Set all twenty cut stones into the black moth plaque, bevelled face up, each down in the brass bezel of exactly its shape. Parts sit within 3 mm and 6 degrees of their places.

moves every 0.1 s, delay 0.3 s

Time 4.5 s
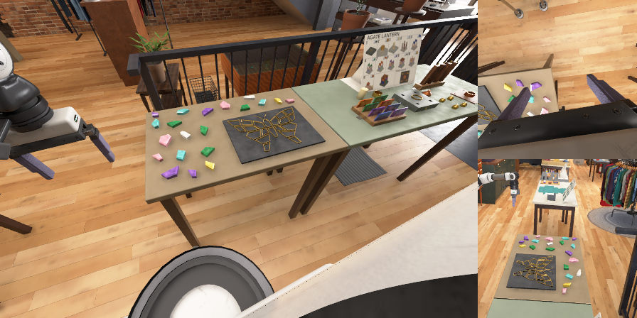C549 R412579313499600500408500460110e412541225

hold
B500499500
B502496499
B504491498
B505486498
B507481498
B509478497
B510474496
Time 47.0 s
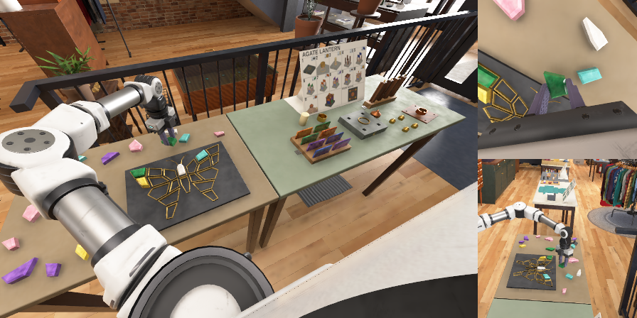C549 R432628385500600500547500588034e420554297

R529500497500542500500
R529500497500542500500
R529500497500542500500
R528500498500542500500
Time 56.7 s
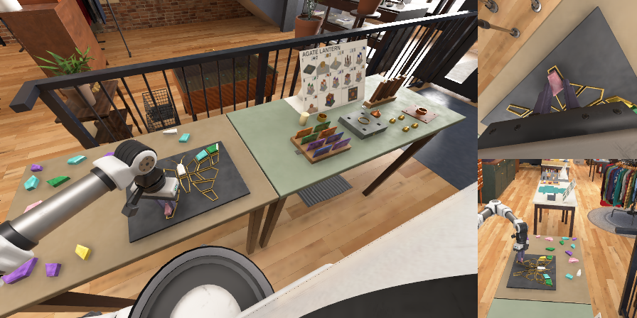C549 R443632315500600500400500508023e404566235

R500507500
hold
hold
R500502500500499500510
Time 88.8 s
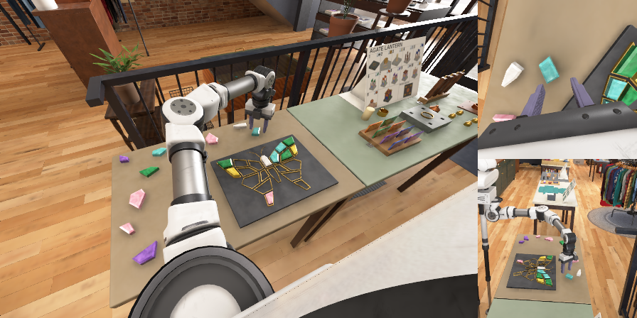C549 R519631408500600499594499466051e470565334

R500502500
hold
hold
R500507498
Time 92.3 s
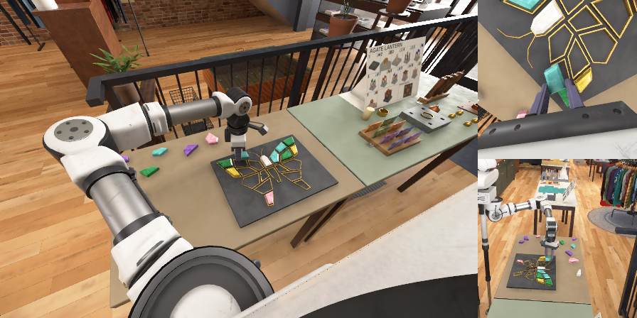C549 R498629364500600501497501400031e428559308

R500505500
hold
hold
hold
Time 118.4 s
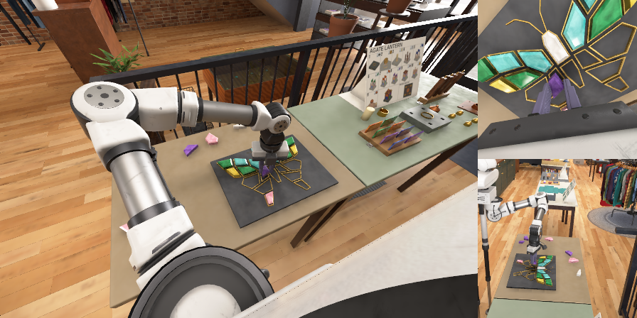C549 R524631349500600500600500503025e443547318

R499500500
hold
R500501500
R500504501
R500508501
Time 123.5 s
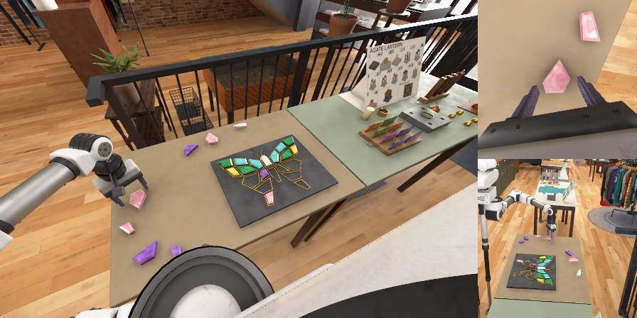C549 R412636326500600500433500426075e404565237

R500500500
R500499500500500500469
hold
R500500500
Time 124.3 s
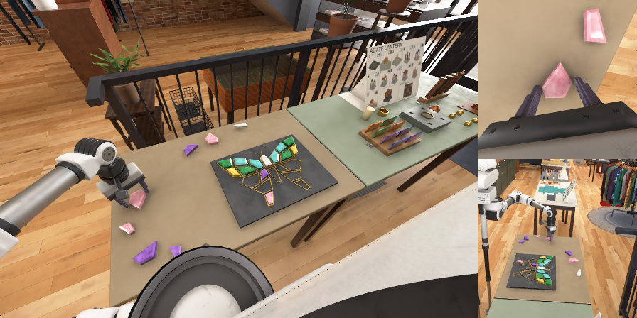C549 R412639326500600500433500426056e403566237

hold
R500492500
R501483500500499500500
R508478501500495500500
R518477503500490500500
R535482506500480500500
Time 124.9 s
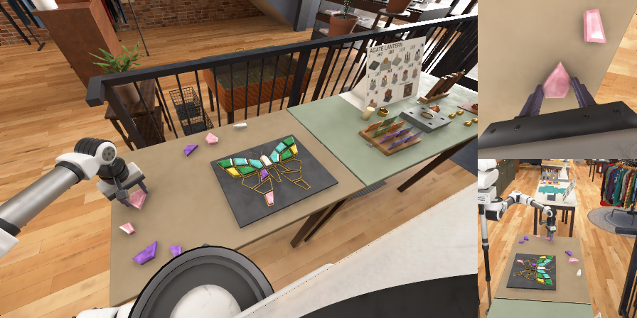C549 R412637326500600500433500426055e404564237

R551488509500471500500
R559494510500466500500
R561498510500464499500
R561500510500463499500e502493536
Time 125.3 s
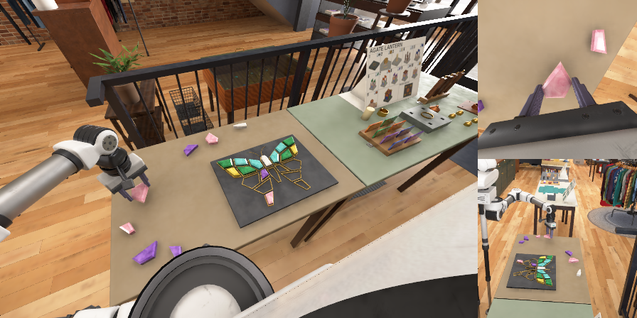C549 R423628327500600500451500413055e404558242

R562500510500463500500e504493541
R562499510500463500500
R562499509500463500500
R561500509500463499500
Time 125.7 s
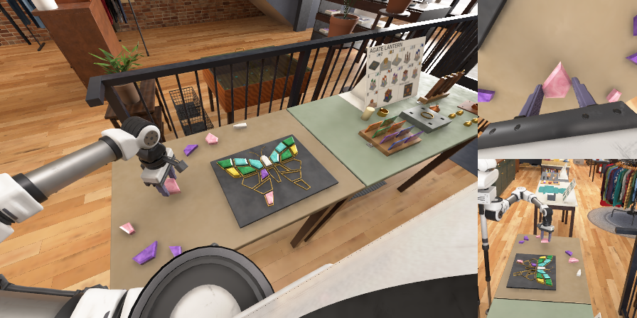C549 R449628332500600500502500400055e405554257

R561500510500463499500
R561500510500463500500
R562500510500463500500
R560501510500464500500
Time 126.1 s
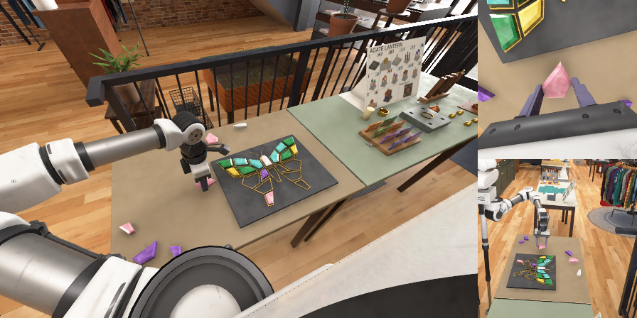C549 R475628336500600500553500415055e412549279

R556501509500467500500e533503548
R542501507501475500500e522514535
R526502504501484500500e513513521
R511505502500492499500e507507510
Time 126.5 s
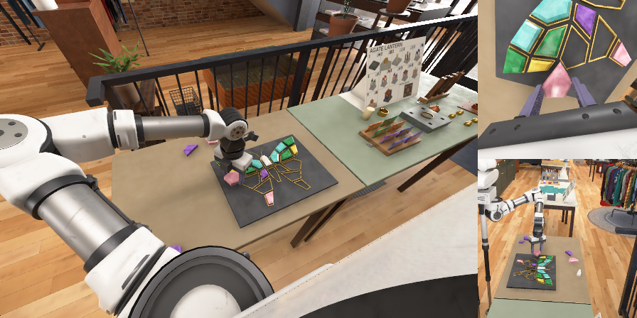C549 R501628340500600500589500454055e426547302

R503507500
R500507500
R500505500
hold
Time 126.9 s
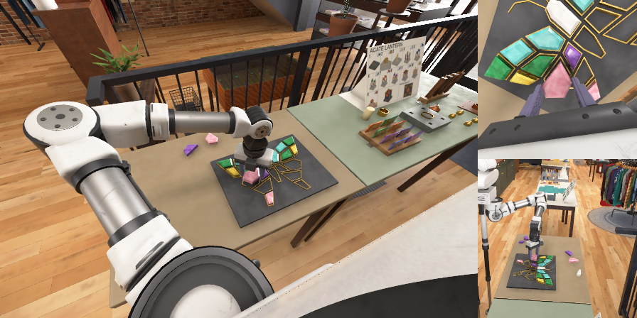C549 R511630342500600500596500473055e430551308

hold
hold
R499504499
R499509499
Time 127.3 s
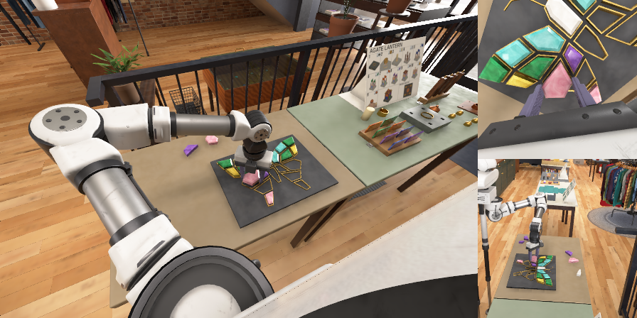C549 R511632342500600500596500473055e430552308

R500512500
R500511500
R500506500
hold
hold
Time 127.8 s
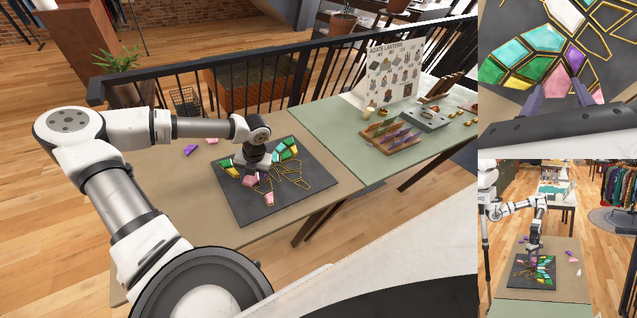C549 R511636342500600500596499473055e430554309

R500502500500500500510
R500502500500500500506
hold
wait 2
R500501499
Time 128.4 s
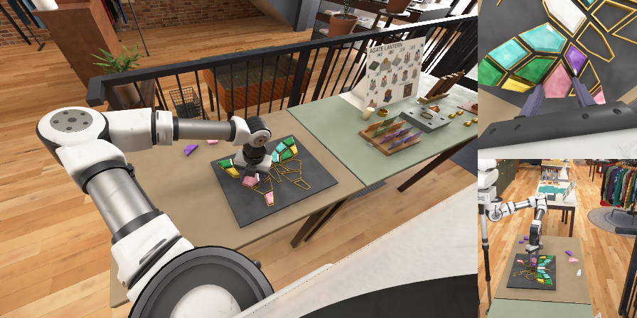C549 R511636342500600500596500473055e430554309

hold
hold
hold
R500490500
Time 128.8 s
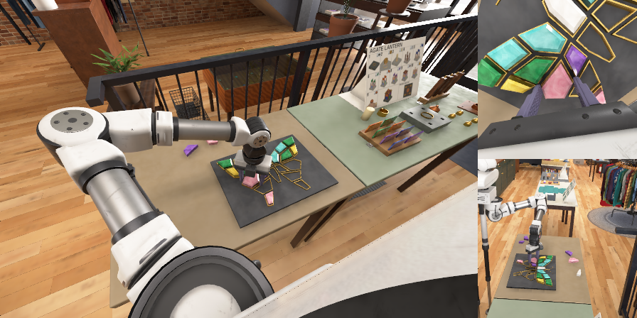C549 R511636342500600500596500473061e430554309

R500480500
R500475501
R500476500
R500485500
hold
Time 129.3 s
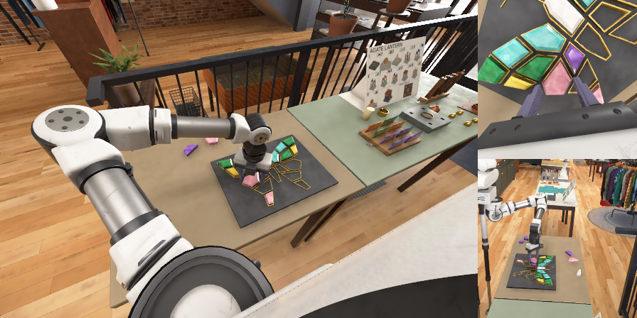C549 R511631342500600500596500473061e430550308

hold
hold
hold
B500499500
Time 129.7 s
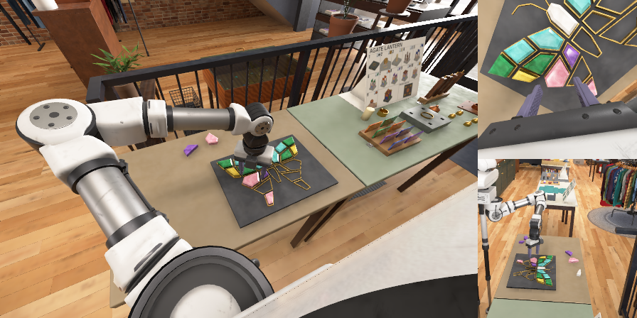C549 R511626342500600500596500473061e430548307

B499496500
B499489500
B498481500
B497474500
B496468499
B495464499
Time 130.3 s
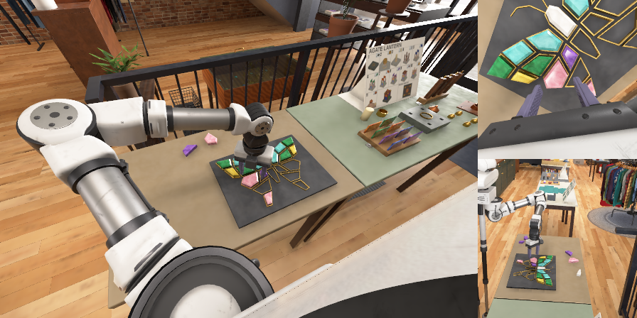C549 R511626342500600500596500473061e431549307

B495462500
B495461500
B496462500
B496464499
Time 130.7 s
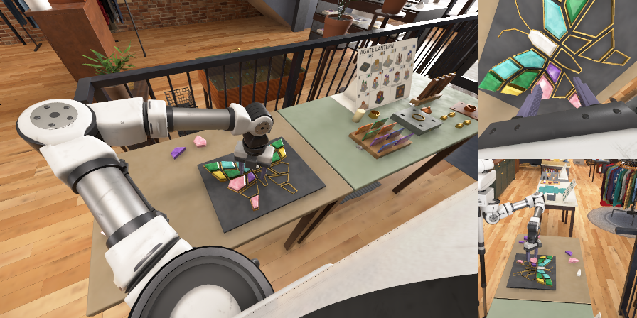C549 R511626342500600500596500473061e432548307

B496469499
B497474500
B498481500
B499489500
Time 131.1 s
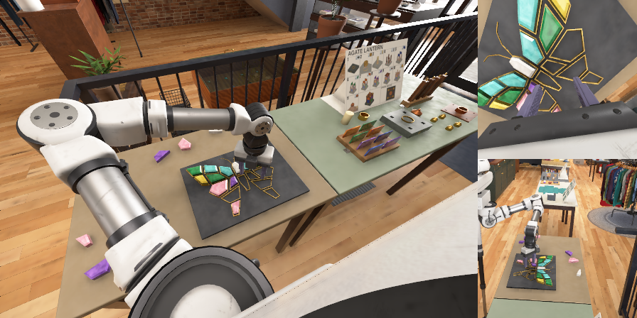C549 R511626342500600500596500473061e431548307

hold
hold
hold
hold
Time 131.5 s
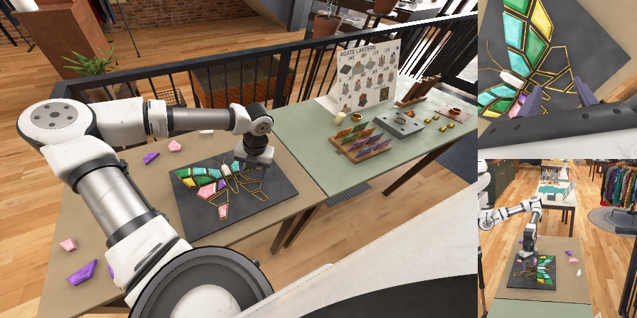C549 R511626342500600500596500473061e429548306

hold
hold
R492500496500504500528
R482500490500509500500
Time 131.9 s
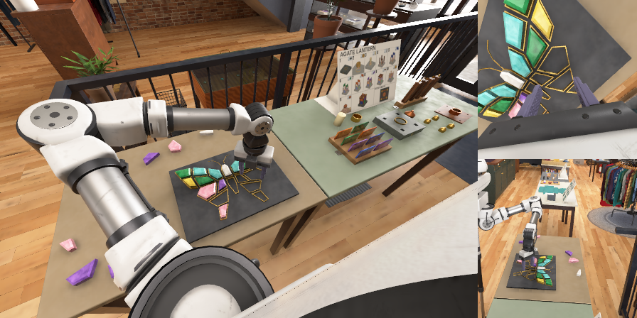C549 R511626342500600500596500473061e430548307

R466501481500517500500
R453501474500524500500
R445501469500528500500
R442501467500530500500
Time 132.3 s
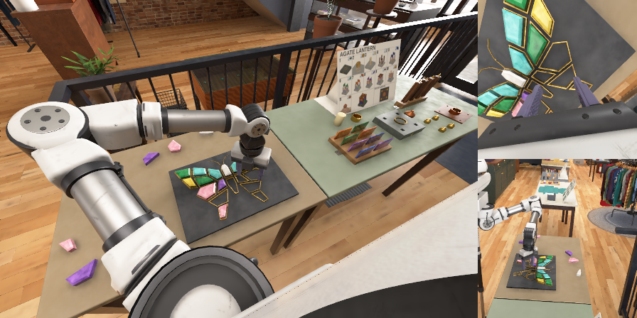C549 R505626339500600500593500464061e423549299

R442501467500530500500
R442501467499530500500
R442502467499530500500
R442502466500530500500
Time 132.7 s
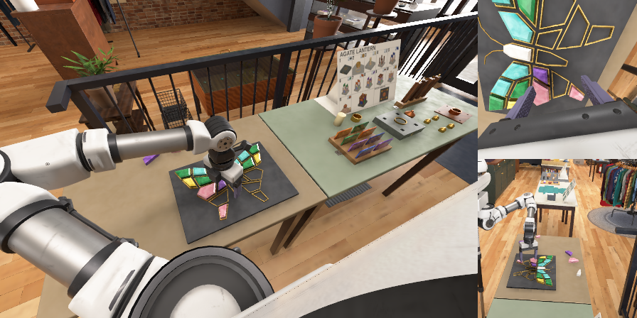C549 R482627326500600501571500429089e408552269

R442502466500530500500e502515419
R442501466500531501500e510515425
R442501466500531501500
R442502466500530500500
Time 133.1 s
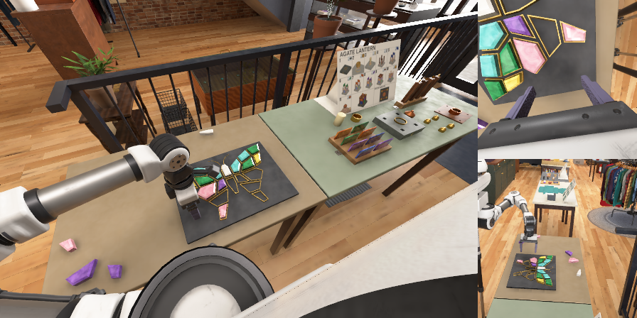C549 R457627311501600501534500406089e405557234

R442502466499530500500
R441502466499530501500
R441502465500530501500
R442503465500530501500
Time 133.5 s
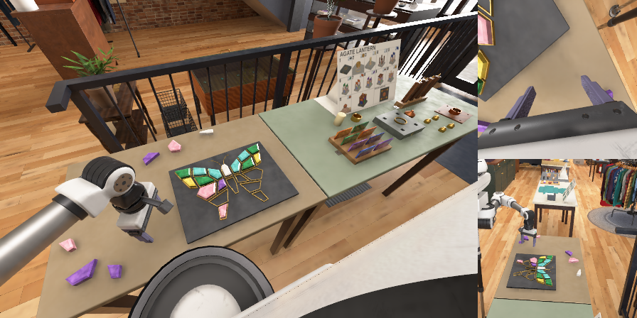C549 R433628296501600501489501401089e413563206

R444506465500530501500
R448508468500528501500
R461507476500520500500
R475506485499513500500
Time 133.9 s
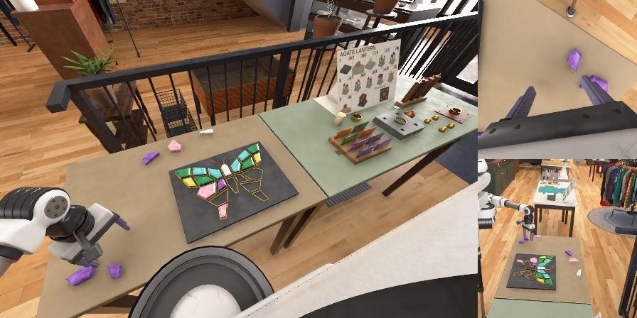C549 R408629281500600500448500415089e423566191

R488506493499506501500
R496506499
R499504501
hold
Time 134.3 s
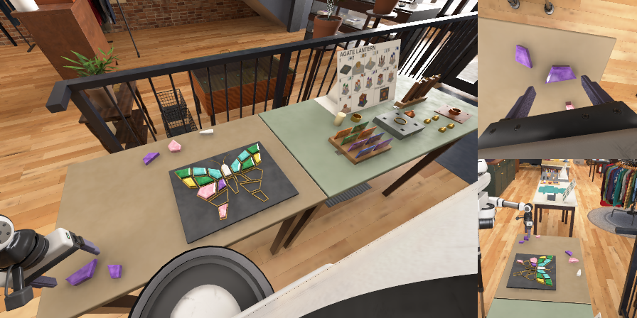C549 R394632272501600500427501432089e425569187

hold
hold
R501507501500501500500
R502513501500502500500
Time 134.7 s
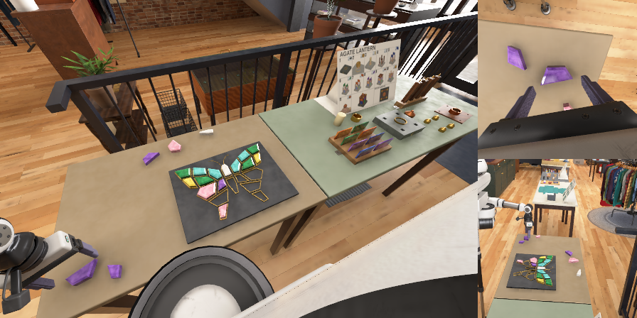C549 R393633272500600500427500432089e425569188

R502514501
R501511501
hold
R500502500
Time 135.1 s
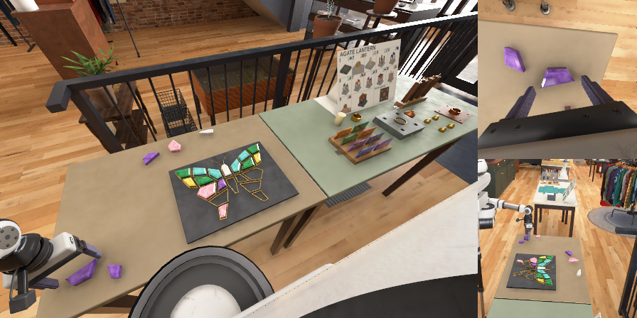C549 R394637272500600500426500433089e425571188

hold
R500500500500500500469
hold
hold
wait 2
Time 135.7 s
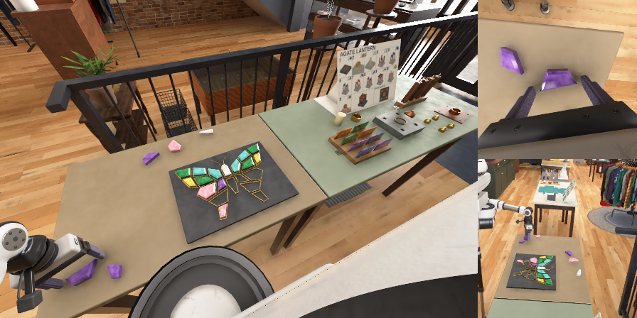C549 R394639272500600500426500433089e425572188

hold
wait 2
R500492500
R501483500
R507477504
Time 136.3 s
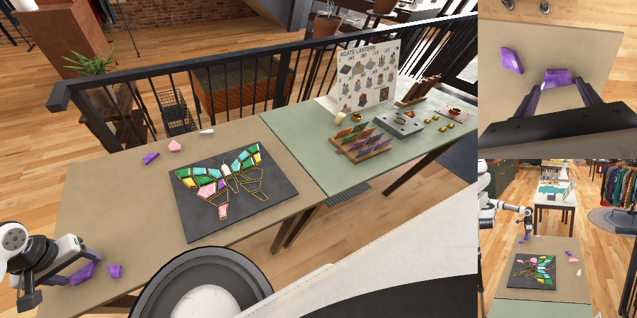C549 R394639272500600500426500433070e425572188

R516477510
R531482519
R545489528500501500500e488496516
R553495533
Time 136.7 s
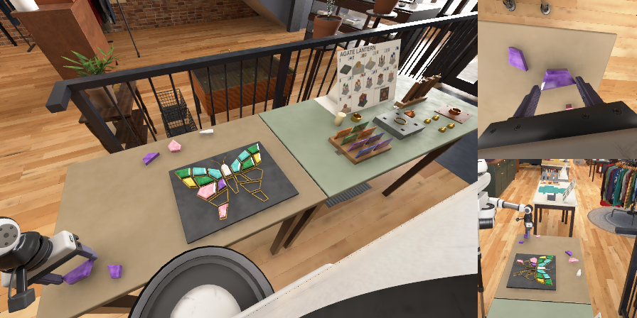C549 R396631273500600500426500433070e425567188

R554498533500501499500
R555500533500501499500
R555500534
R556500534
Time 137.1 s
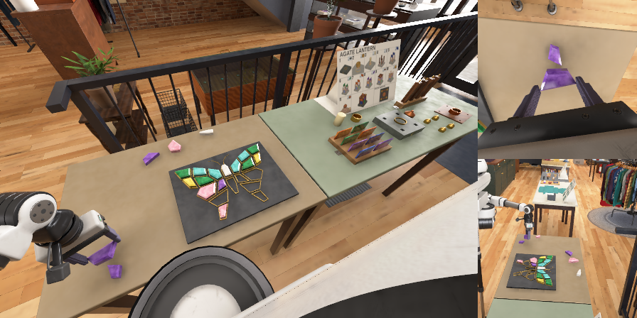C549 R415627285499600500425499434070e418565197

R556500534500501499500
R555500534
R555499534500501500500
R555500534500501500500
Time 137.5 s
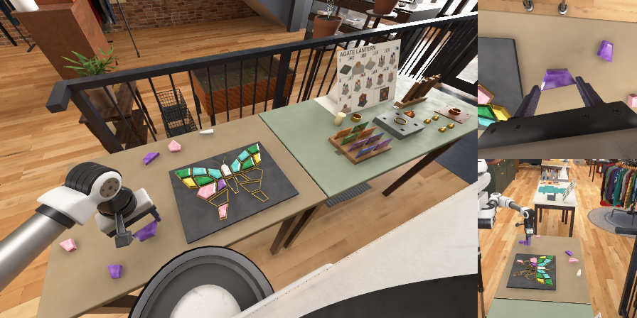C549 R439628300499600500424499434070e408563219

R555500533
R554501533501501499500
R550502531
R537502523500501500500
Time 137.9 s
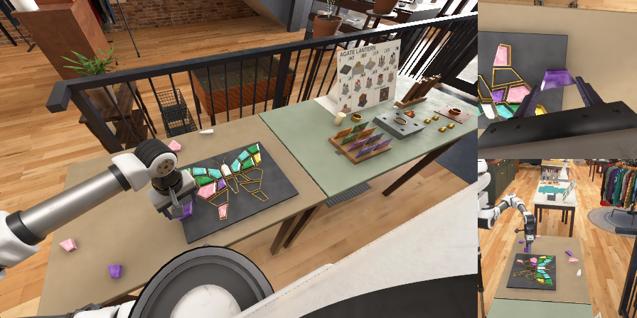C549 R462628314499600499424499436070e404560252

R523502514500501500500
R510504507
R503507502
R500507500
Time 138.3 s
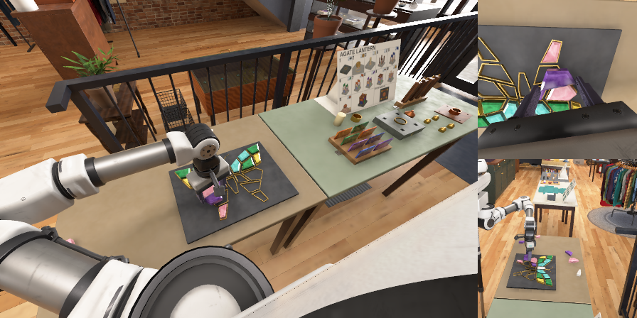C549 R481628325499600499423499437070e408559275

R500505500
hold
hold
hold
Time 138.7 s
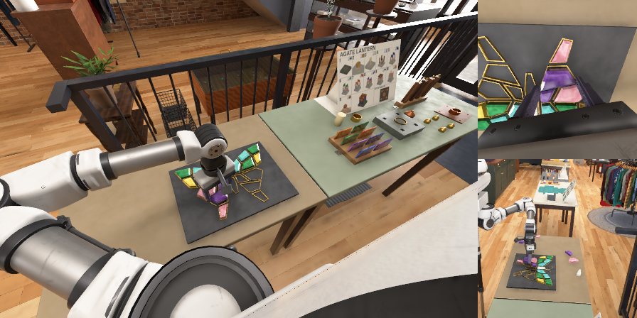C549 R482631327500600500423500437070e408561277

R499504501
R499507501
R499507501
R499506501
R500507500
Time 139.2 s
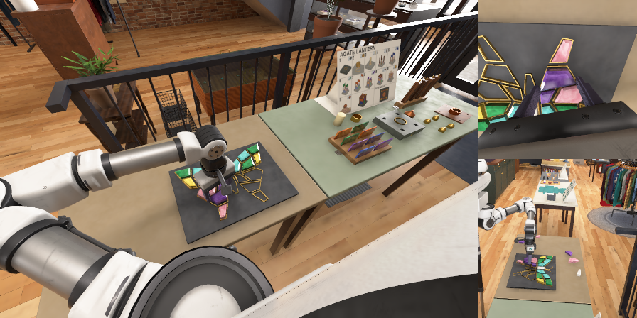C549 R482632327500600500422500437070e408562277

R500507500
R500505500
hold
hold
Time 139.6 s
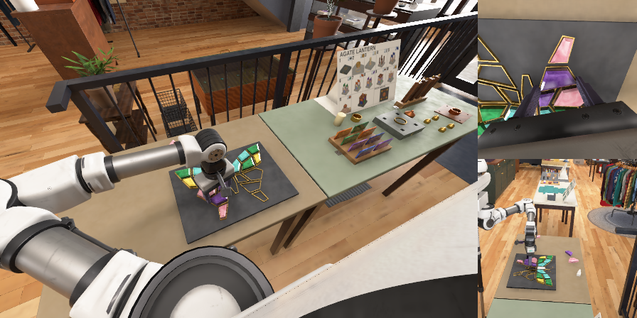C549 R482635327500600500422500437070e408563278

R500501500500500500510
R500501500500500500507
hold
hold
hold
